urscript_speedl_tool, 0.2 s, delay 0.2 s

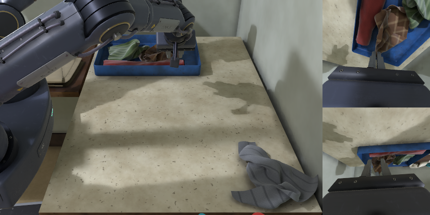R 42 482 950, 1 77 64, -100 2 -2, 26. L 44 480 1125, 20 98 0, -28 6 96, 3. Base. Camera 611, 0 59 81, 100 0 0

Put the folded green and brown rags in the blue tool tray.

speedl(in_tool([0.000, 0.000, 0.000, 0.00, 0.00, 0.00]), a=5) # right
rq_move(195) # right
speedl(in_tool([-0.010, -0.002, 0.002, 0.00, 0.00, 0.00]), a=5) # left
rq_move(248) # left
set_base([0.000, 0.000, 0.00])
